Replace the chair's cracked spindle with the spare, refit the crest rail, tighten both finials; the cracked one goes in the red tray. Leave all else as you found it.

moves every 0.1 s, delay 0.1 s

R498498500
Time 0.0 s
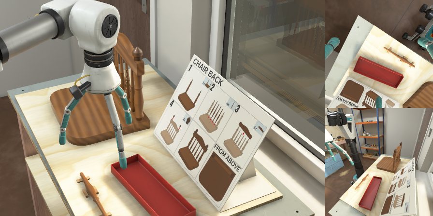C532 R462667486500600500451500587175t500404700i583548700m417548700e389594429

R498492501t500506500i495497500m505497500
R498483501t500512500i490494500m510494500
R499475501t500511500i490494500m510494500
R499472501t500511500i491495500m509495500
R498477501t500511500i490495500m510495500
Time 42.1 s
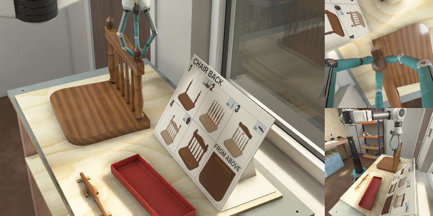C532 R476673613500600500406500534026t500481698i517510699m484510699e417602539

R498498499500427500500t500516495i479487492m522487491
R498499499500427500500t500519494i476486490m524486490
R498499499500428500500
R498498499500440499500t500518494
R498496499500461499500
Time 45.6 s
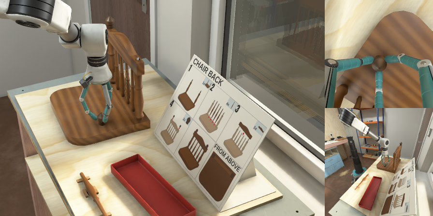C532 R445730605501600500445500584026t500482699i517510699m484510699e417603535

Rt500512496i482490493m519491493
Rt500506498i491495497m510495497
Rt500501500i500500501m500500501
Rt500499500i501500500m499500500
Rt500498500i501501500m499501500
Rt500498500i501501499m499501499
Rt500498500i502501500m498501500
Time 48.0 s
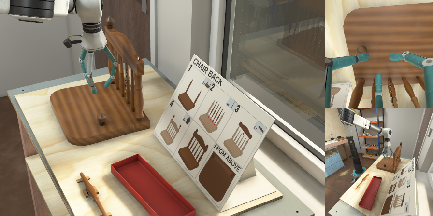C532 R441707620501600500527500596047t500470700i526515699m474515699e417601536

R487459533501558500500
R487458532500557500500
R487457532500557501500
R489458533500557501500
R492459534500558500500e500520533
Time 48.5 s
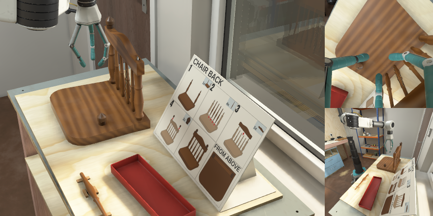C532 R436689635500600500592500540047t500470700i526515699m474515699e418610545

R497461537500558500500
R502462539500558500500
R508465542500557500500
R513467544500557500500
R518470546500557500500
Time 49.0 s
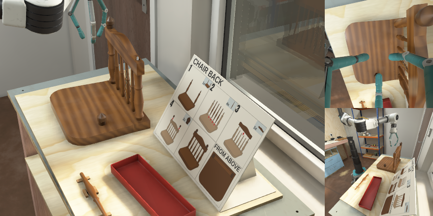C532 R436676649500600500595500468047t500470700i526515699m474515699e417617560

R522471548500557499500
R524472548499556499500
R523475545499553499500e480488569
R518485535500541499500
R512494523500528498500
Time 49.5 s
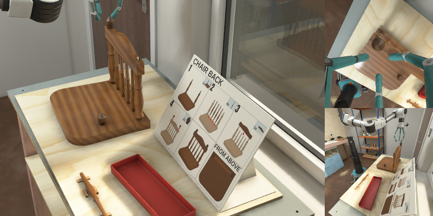C532 R446664669499600500543500410047t500470700i526515699m474515699e411619588

R506500510500515498500
hold
hold
hold
hold
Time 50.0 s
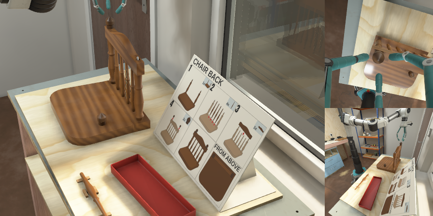C532 R449664675500600499519499402047t500470700i526515699m474515699e408617596

R498506500501500500500t500502500i499499501m501499501
R497514500t500506499i495497499m505497499
R497520500t500501500i499499500m501499500
R497522499
R497520499501500499500m498501501
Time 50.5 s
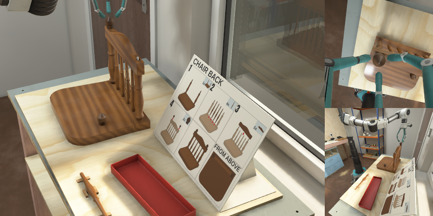C532 R449668675500600500519500402041t500473699i524514699m477513699e408619595

R497518499
R498512498
R498506498500500500500
hold
R498499499
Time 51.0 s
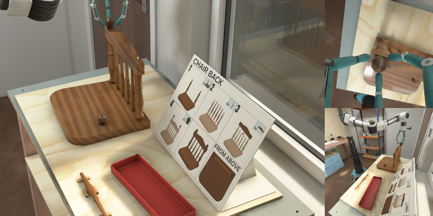C532 R449675675500600501519501402044t500472700i525514699m475514700e408623593

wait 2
R498498499500499500500t500505500i496498500m505497500
R498498499500498500500i491495500
R498498499500497500500t500505500i496498500m505497500
R498498499500496500500t500505500i496498500m505497500
R498498499500496500500t500502499m503499499
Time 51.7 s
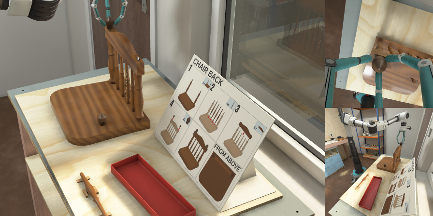C532 R449675675500600500521500402032t500477700i519511699m480511700e408622594

R498498499500493500500t500507497i489494496m510494496
R498499499500476500500t500513495i481489492m519489492
R498498499501455500500t500515495i478487491m522488491
R498498499501439500500t500511497i484489494m518492494e504490497
R498498499501432500500t500510497
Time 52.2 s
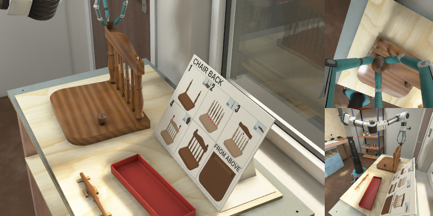C532 R449675675500600500544500410026t500482698i516511698m482509699e408622594

R498498499500430500500
R498498499500430500500
R498498499500429500500
R498497499501429500500
R498497499501429500500
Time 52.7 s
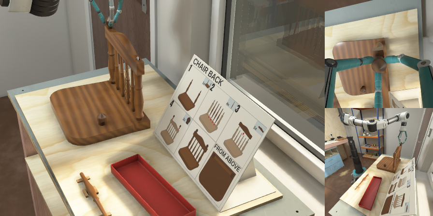C532 R449675675499600500599501485026t500481698i516511699m482509699e409619592

R498498499500429500500i485489494m519493494e501491502
R498498500500429500500
R498497500500429500500
R498498500500429500500
R498498500500429500500t500513496i482488493m521492492
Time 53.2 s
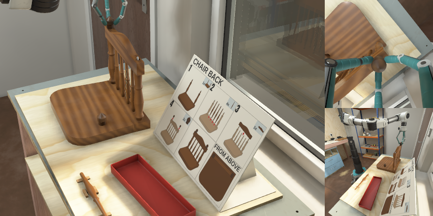C532 R449675675499600499566501575026t500481698i517510699m482509699e410616592

R498497500500429500500t500516495i479487492m523490491
R498497500500429500500t500518494i477485490m526489490
R497497500500429500500m525489490e501492501
R497497500500429500500
R497497499500429500500
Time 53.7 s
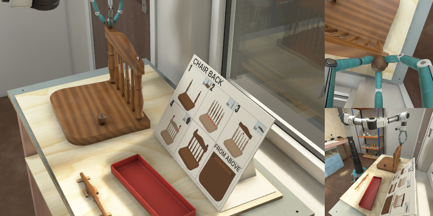C532 R449675675500600499463501593026t500481698i517509698m483509698e411613591

R497497499500429500500
R497497499500429500500
R497497499500429500500t500514496i480488493m520491493
R498497499500428500500t500512497i482490494m518492494
R498497499500428500500t500511497i484491494m517493494
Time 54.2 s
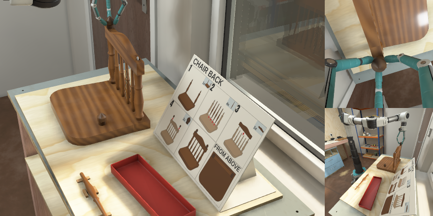C532 R449675675501600499404501528026t500481698i517509699m483509699e411612591

R498497499500429500500i483490494e500496500
R498498499500429500500t500513496i480488493m519491493
R498497499500429500500t500511497i483490494m516492494
R498498499500433500500
R498498499501451500500t500512496i481489493m518492494
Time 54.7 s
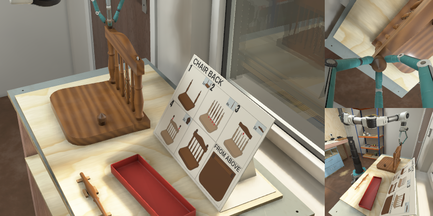C532 R449674675501600500425500434026t500481698i517510699m483509699e412611590

Rt500511497i483490494m516492495
Rm516492494
Rm517492494
R498498499500499500500
hold
